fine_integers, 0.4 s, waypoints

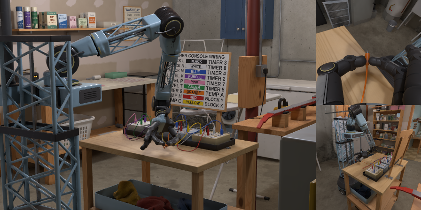R 405 -300 62, -66 -50 -56, -67 73 14, 4, tips 0 -17 158, 30 98 175, 0 10 161, -30 102 174. Base. Camera -1437 -1426 607, 83 53 -16, 53 -85 -1
40527,-29994,6228,8672,-20032,2719,393,0,-1691,15833,3034,9816,17514,0,1032,16067,-3034,10185,17409,0,0,0

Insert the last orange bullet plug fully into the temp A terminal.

40925,-29959,6782,8655,-20017,2723,0,0,-535,15089,3034,9566,17546,0,-768,14864,-3034,10735,17105,5,0,-1
